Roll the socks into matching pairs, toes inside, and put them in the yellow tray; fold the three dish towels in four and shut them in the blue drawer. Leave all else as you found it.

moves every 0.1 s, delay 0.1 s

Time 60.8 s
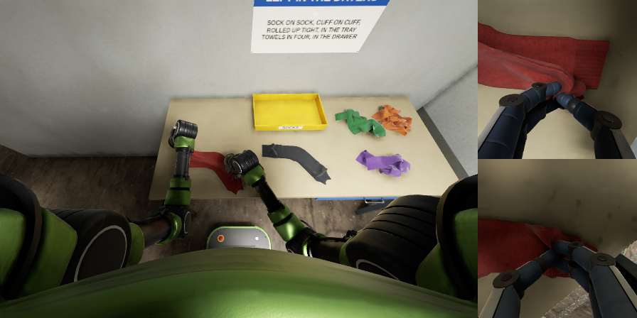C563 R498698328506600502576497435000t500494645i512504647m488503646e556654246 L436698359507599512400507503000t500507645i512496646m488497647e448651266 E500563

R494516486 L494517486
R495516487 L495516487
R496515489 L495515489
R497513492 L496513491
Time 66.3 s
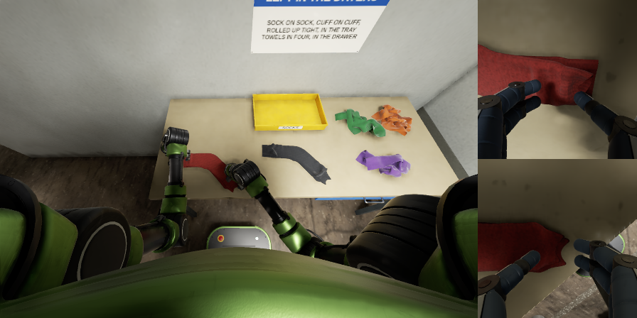C563 R499699319505600502576497435042t500470646i512529647m488529647e562654239 L427699353507599512400506504042t500530646i512471647m488471647e446653260 E500563

R515479501501504499500 L503481497498506502500
R521479501501504500500 L504481497498506502500
R526480502501504500500 L505481496498506502500
R532480502501504500500 L507482495498505502500
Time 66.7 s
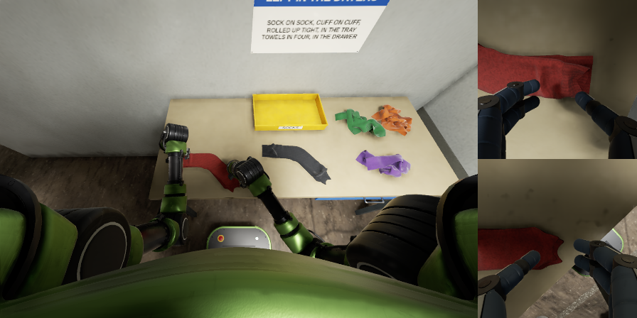C563 R503692320506600503573497432042t500470646i512529647m488529647e562654238 L428693352506599509401505509044t500531646i512470647m488470647e446652261 E500563

R537481503501504500500 L508483495498505502500
R542481504501504499500 L509484494498505502500
R547482505501504499500 L509484493498506501500
R552482505501504499500 L510485492498506501500
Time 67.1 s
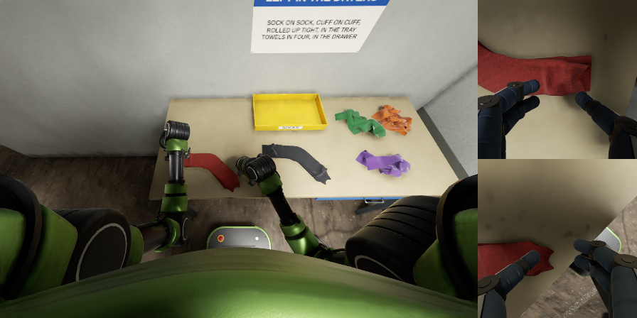C563 R513686321506600504570498429042t500470646i512529647m488529647e563653234 L430688351504600507401503515044t500531646i512470647m488470647e447652261 E500563

R557482506502505499500 L510486492498506501500
R561483506 L511487491498506502500
R565485507502504499500 L512488491498506502500
R569485508501504499500 L513490490498506502500
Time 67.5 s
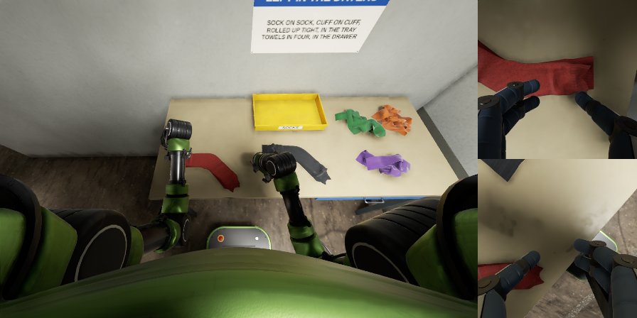C563 R533680323507600505567499425042t500470646i512529647m488529647e561652228 L433683348503600504402502522044t500531646i512470647m488470647e447653260 E500563

R572486508501505499500 L514491490498505502500
R573487508501504499500 L514492490498505501500
R572489507501504499500 L514493490498505501500
R563491506501503499500 L512495491498504501500
